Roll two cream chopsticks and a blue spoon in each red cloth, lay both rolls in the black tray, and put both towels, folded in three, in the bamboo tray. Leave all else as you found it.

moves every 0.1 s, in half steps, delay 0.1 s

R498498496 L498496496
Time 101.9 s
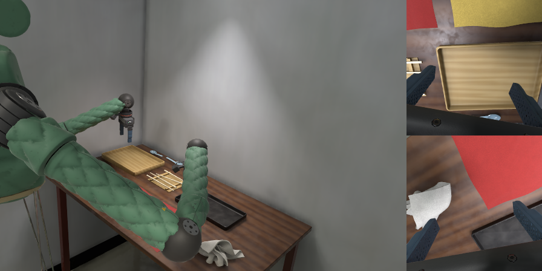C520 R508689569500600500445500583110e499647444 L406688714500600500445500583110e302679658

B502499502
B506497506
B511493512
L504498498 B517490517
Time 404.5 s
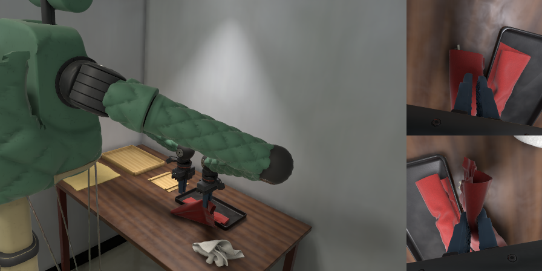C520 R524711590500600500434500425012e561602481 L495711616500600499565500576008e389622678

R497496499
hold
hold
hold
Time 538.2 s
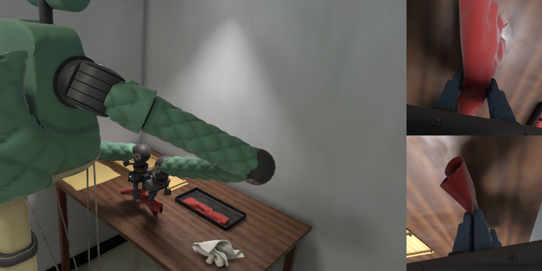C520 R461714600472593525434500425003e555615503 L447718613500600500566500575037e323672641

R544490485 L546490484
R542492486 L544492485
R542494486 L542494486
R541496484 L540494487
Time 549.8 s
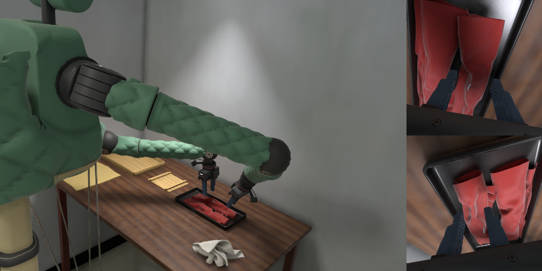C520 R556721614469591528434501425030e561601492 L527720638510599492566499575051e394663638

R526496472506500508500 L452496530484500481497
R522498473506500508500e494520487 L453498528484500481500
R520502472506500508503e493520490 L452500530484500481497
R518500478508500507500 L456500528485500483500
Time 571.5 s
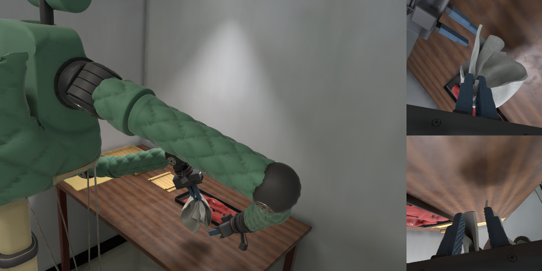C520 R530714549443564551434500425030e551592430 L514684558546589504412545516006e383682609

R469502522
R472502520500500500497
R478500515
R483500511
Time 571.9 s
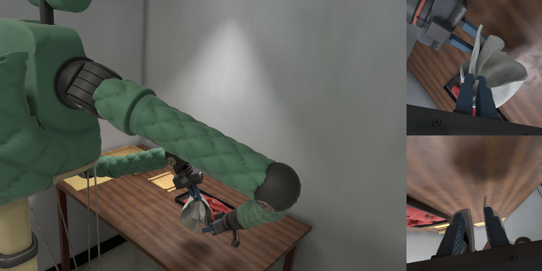C520 R524715555443564551434500425030e552594433 L514684558546589504412545516006e383682609

hold
hold
R498496501
hold
hold
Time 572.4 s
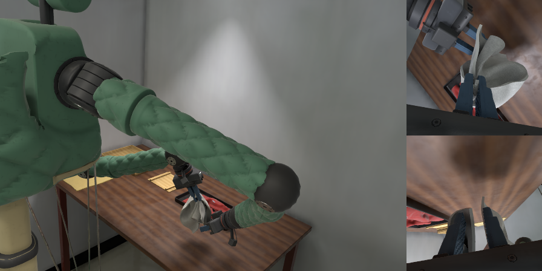C520 R522715556443564551434500425027e552595435 L514684558546589504412545516006e383682609

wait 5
R497496499500500500492
hold
R498498501
hold
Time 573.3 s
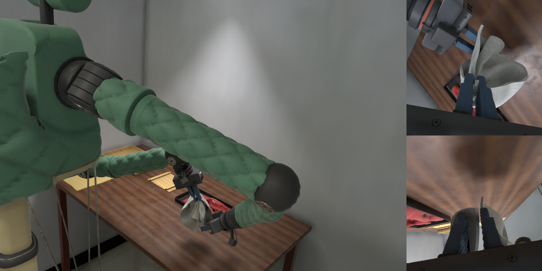C520 R522715556442564551434500425019e552595435 L514684558546589504412545516006e383682609

R496496502500500500492
hold
R498496501500500500497
hold
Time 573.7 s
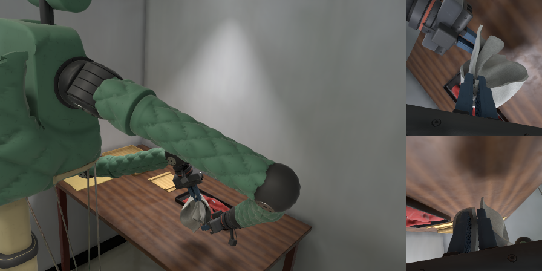C520 R522715556442564551434500425006e552595435 L514684558546589504412545516006e383682609

R498498501500500500503
hold
R497496499500500500497
R497496499500500500496
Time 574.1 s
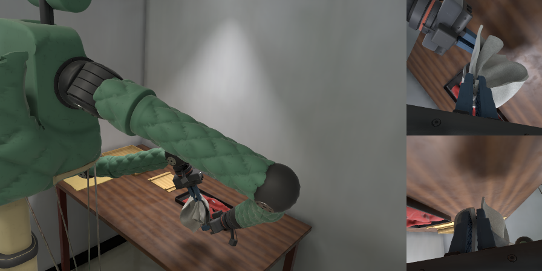C520 R523715556442564551434500425009e552595435 L514684558546589504412545516006e383682609

R498496501
R498496501499500498497
hold
hold
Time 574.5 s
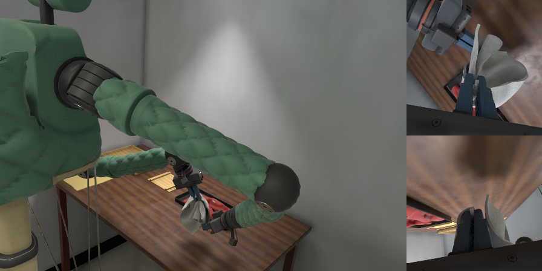C520 R523715557443564550434500425003e552595435 L514684558546589504412545516006e383682609

R496498500
hold
hold
hold
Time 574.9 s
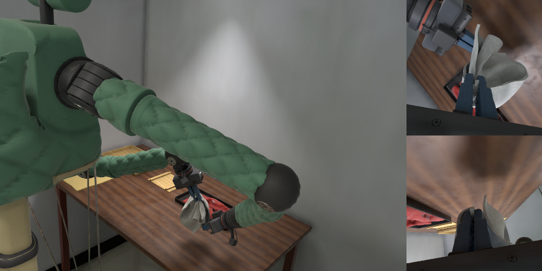C520 R523715557443564550434500425003e552595435 L514684558546589504412545516006e383682609

hold
hold
hold
hold
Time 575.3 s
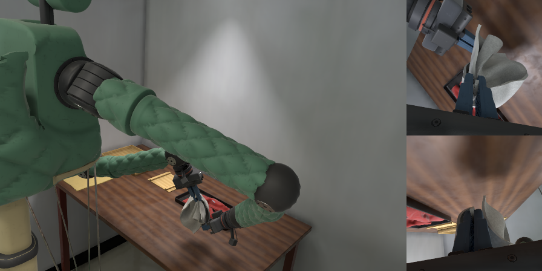C520 R523715557443564550434500425003e552595435 L514684558546589504412545516006e383682609

hold
hold
L496498502
R500494500 L489502505502502499500
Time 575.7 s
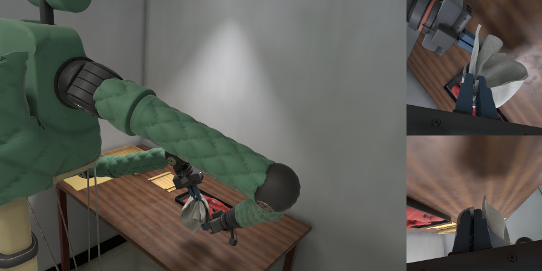C520 R523715557443564550434500425003e552595435 L514684558546589504412545516006e383682609

R500490500 L481510512
R499486498 L473518518502504499500
R499486498 L468524520502506499500
R501486497 L468522520501506497500
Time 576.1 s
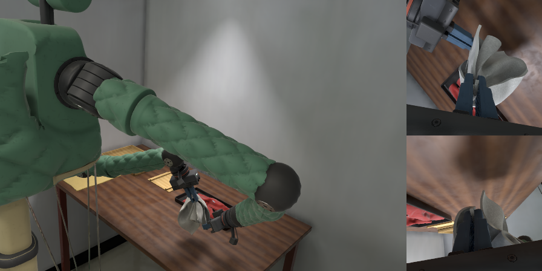C520 R523714556443565550434500425003e552594434 L510688561547588504413545519006e379683612

R501486497 L471520519501504497500e473500522
R501488497 L476516514502502499500e483498520
R500492500 L485510510502502499500e492498511
R500494500 L491504504
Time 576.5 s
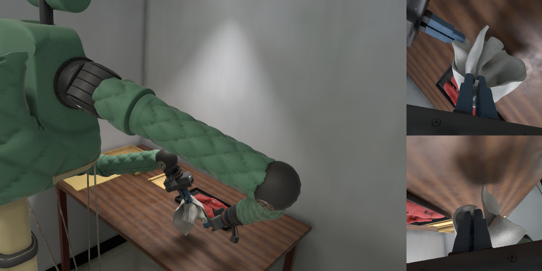C520 R524712556443565550434500425003e552593433 L505692565548588504414546522006e371683616

hold
hold
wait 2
L494496501500500500510
L492494502500500500520
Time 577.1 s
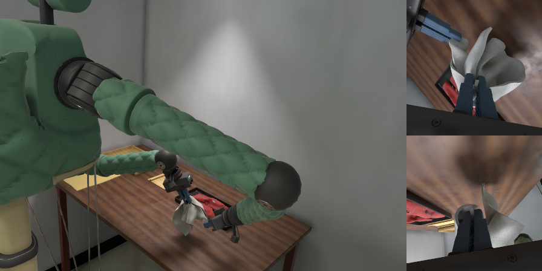C520 R524712556443564550434500425003e552593433 L504693565548588504414546522006e370683617

L492494502
L494494501
hold
hold
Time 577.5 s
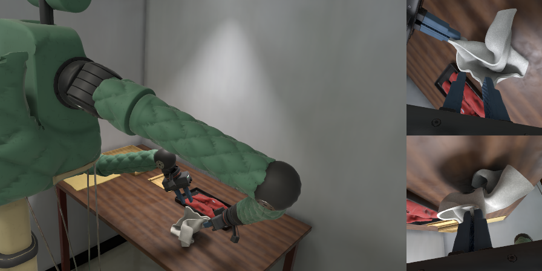C520 R524711556443565550434500425003e552593433 L503692566548588504414546522026e369683617

hold
hold
hold
hold
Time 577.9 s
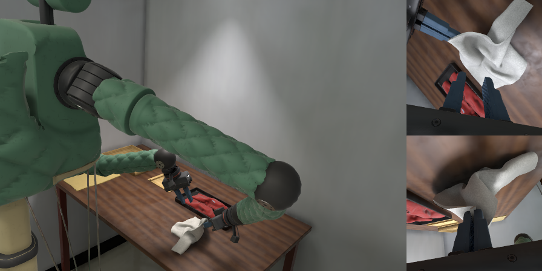C520 R524712556443564550434500425003e552593433 L503692566548588504414546522026e369683617

R497494499 L489490501504506498503
R502490499 L481486503507514496506
R505484497498500496500 L476488505512520496500
R509476496497500495500 L470494508515524495503
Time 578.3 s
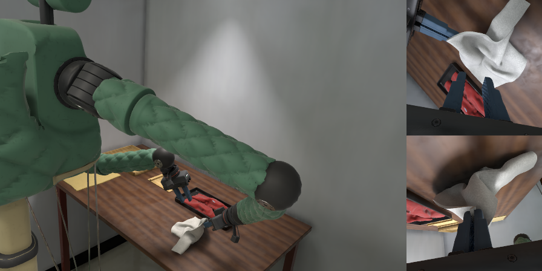C520 R524711556443565550434500425003e552593433 L502691566549587504416546528031e368683620

R515470495495500494500e505474497 L470496506515526495500
R521464492492500493500 L467498505515526495503
R525460492494500492500 L470498506515526495500e490476547
R521458492494500492500 L473498504514526497500
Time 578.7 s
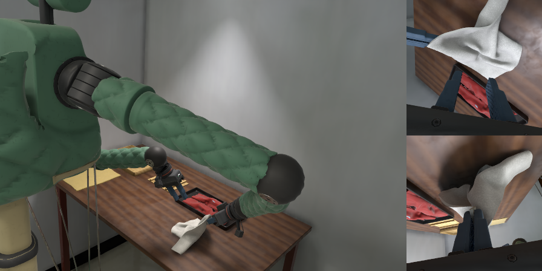C520 R528705555446569548434500425003e553587431 L495690568553585504425545548037e363679629

R518454496491500491500 L480496505514526497500
R516452496491500491500 L485498505513526496500
R512448501490500489500 L487502506513524496500
R511444504489500487500 L491506504513524496503
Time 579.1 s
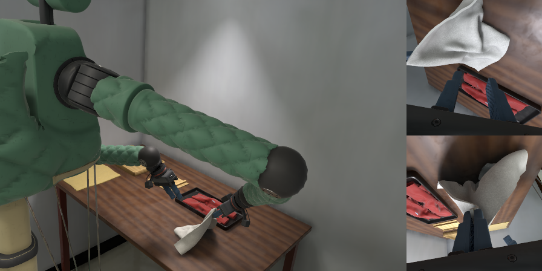C520 R533696553450575544434500425003e552581427 L491691569556583503438540567037e360674639

R511440504489500487500 L490512503513524496500e501476533
R509436505488500486500 L491514504513524496504e501474533
R506436504488500486500 L492516502513524494500e501478529
R506436504489500487500 L495518503513524494500
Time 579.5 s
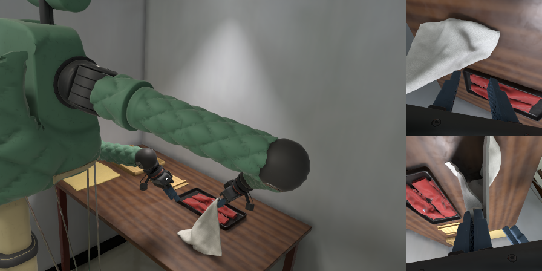C520 R536683554458583537434500425003e552575424 L490693570559581501452534581041e359669646

R504440503489500487500 L495518503513522496500
R502442504489500487500 L496518500513524496500
R500446504490500489500 L500516500513524494503
R500448504490500489500e508484512 L502516499513526491500
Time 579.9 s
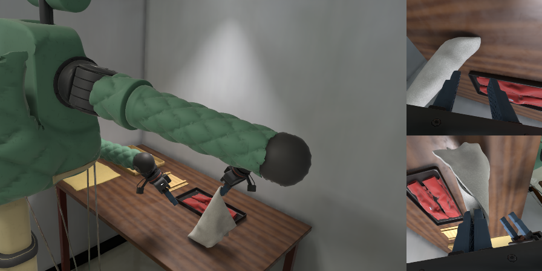C520 R537671555467590530434501425003e551571423 L489698570563578498470527591041e358665651

R497450504490500489500 L504514498513526491500
R496450504491500491500 L507514496514526493500e520476523
R494452505491500491500 L510516493514526493500e527474522
R494456505493500490500 L513516494513524491500e528476520
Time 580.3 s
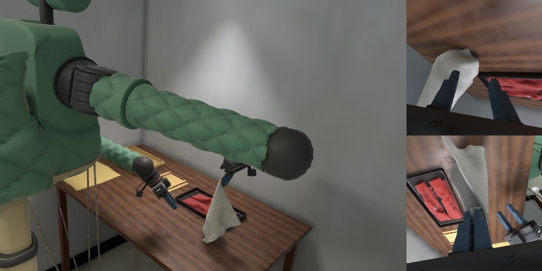C520 R538660556474594523434500425003e552568423 L491702570566575493490518598044e359661656

R492462506493500490500 L513514494512522492500e526482516
R492464506494500492500 L513510494513520494500
R493472504495500494500 L508508494509516496500
R495480503 L506506495504512496500
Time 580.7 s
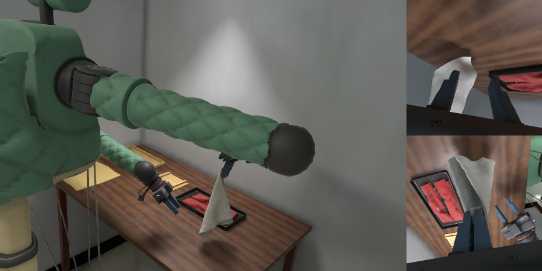C520 R537652557480596518434501425003e553566425 L494706569569572489507508599044e363657659

R494488501497500499500 L501502497504506498500
L497498499502502499500
hold
L498498501
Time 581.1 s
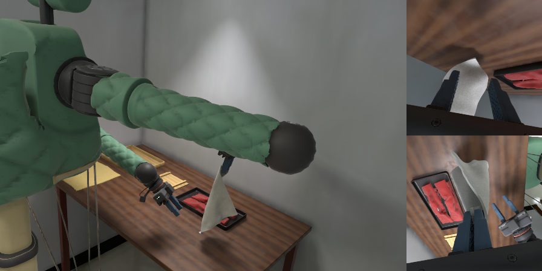C520 R536649557482597516434500425003e553566426 L495707568569571487513505599044e365656660

hold
hold
R498498501
hold
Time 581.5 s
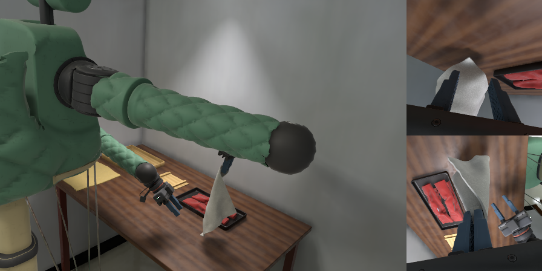C520 R536649557482597516434500425003e553566426 L495707568570571487513505599044e365656660

hold
hold
hold
hold
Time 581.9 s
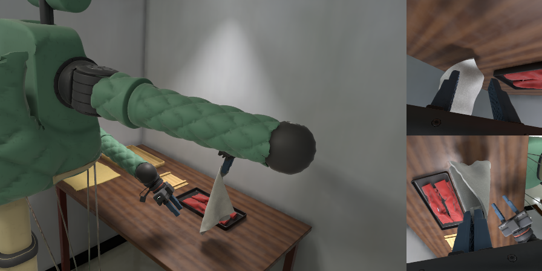C520 R537650558482597516434500425003e553566426 L496707568570571487513505599044e365656660

hold
hold
hold
hold
